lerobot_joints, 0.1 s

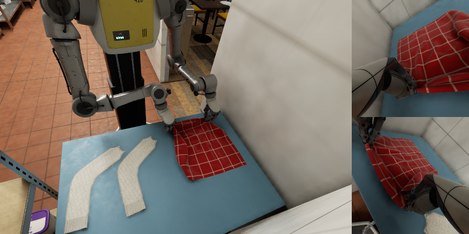R joints 19 11 -77 106 -5 -89 68, 365 82 884, -17 -5 -98, 95 26 -18, 0, tips 17 44 135, 27 55 136, 7 51 135, -11 51 132. L joints -15 14 -7 120 4 -77 19, 404 341 884, -17 -3 -99, -97 -17 17, 0, tips 17 -42 135, 26 -55 135, 7 -54 136, -11 -51 132. Torso joints 930. Base. Camera 872 -219 1642, -54 38 -75, 48 87 10
{"right_j1.pos": 18.7, "right_j2.pos": 10.7, "right_j3.pos": -77.1, "right_j4.pos": 106.3, "right_j5.pos": -4.9, "right_j6.pos": -88.7, "right_j7.pos": 68.1, "right_grip.pos": 0, "right_thumb_x.pos": 17.3, "right_thumb_y.pos": 43.8, "right_thumb_z.pos": 135.4, "right_index_x.pos": 26.6, "right_index_y.pos": 55.0, "right_index_z.pos": 136.0, "right_middle_x.pos": 6.6, "right_middle_y.pos": 50.6, "right_middle_z.pos": 135.3, "right_ring_x.pos": -11.1, "right_ring_y.pos": 51.5, "right_ring_z.pos": 131.7, "left_j1.pos": -15.0, "left_j2.pos": 13.7, "left_j3.pos": -7.2, "left_j4.pos": 119.6, "left_j5.pos": 3.5, "left_j6.pos": -77.2, "left_j7.pos": 18.7, "left_grip.pos": 0, "left_thumb_x.pos": 17.1, "left_thumb_y.pos": -42.4, "left_thumb_z.pos": 135.2, "left_index_x.pos": 26.2, "left_index_y.pos": -54.9, "left_index_z.pos": 135.5, "left_middle_x.pos": 6.9, "left_middle_y.pos": -54.5, "left_middle_z.pos": 136.1, "left_ring_x.pos": -11.1, "left_ring_y.pos": -50.9, "left_ring_z.pos": 131.7, "t1.pos": 929.9, "forward.pos": 0.0, "left.pos": 0.0, "turn_left.pos": 0.0}

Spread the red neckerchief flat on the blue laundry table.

{"right_j1.pos": 17.8, "right_j2.pos": 11.9, "right_j3.pos": -79.7, "right_j4.pos": 103.5, "right_j5.pos": -9.9, "right_j6.pos": -83.6, "right_j7.pos": 71.2, "right_grip.pos": 0, "right_thumb_x.pos": 19.3, "right_thumb_y.pos": 63.6, "right_thumb_z.pos": 127.5, "right_index_x.pos": 22.5, "right_index_y.pos": 42.9, "right_index_z.pos": 131.7, "right_middle_x.pos": 6.4, "right_middle_y.pos": 46.4, "right_middle_z.pos": 132.8, "right_ring_x.pos": -11.1, "right_ring_y.pos": 51.4, "right_ring_z.pos": 131.7, "left_j1.pos": -17.1, "left_j2.pos": 12.5, "left_j3.pos": -7.6, "left_j4.pos": 117.0, "left_j5.pos": 1.5, "left_j6.pos": -69.2, "left_j7.pos": 18.4, "left_grip.pos": 0, "left_thumb_x.pos": 19.3, "left_thumb_y.pos": -61.7, "left_thumb_z.pos": 127.7, "left_index_x.pos": 23.2, "left_index_y.pos": -45.6, "left_index_z.pos": 131.6, "left_middle_x.pos": 5.8, "left_middle_y.pos": -47.8, "left_middle_z.pos": 132.4, "left_ring_x.pos": -11.1, "left_ring_y.pos": -50.8, "left_ring_z.pos": 131.7, "t1.pos": 930.3, "forward.pos": 0.0, "left.pos": 0.0, "turn_left.pos": 0.0}
